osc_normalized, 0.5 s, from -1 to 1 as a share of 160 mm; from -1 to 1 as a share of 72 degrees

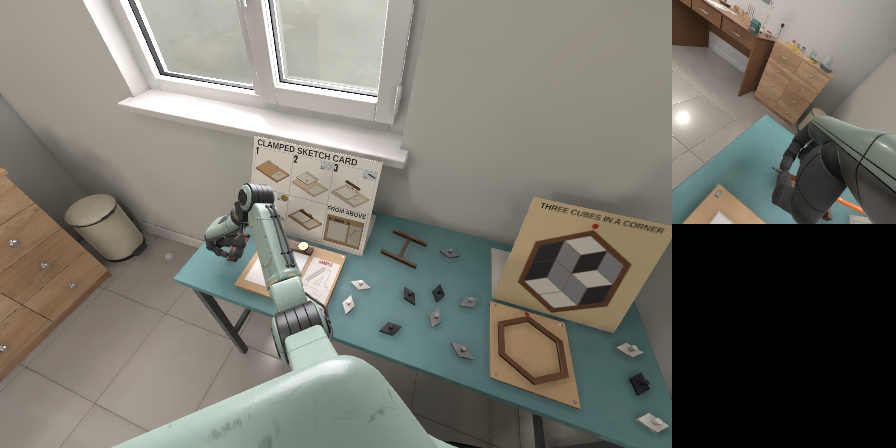R -53 665 792, -5 -9 -99, -82 58 -1, 0, tips 23 45 128, 26 64 131, 8 54 76, -13 52 68. Base. Head 68 48. Camera 59 74 1500, 25 62 -74, 93 -37 0

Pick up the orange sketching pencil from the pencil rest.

[0.353, -0.157, 0.048, 0.227, -0.226, -0.108, 1.00, 0.010, 0.058, -0.031, 0.011, -0.054, -0.036, 0.000, 0.000, 0.000, 0.000, 0.000, 0.000, 0.000, 0.000, 0.000, 0.000, 0.000]
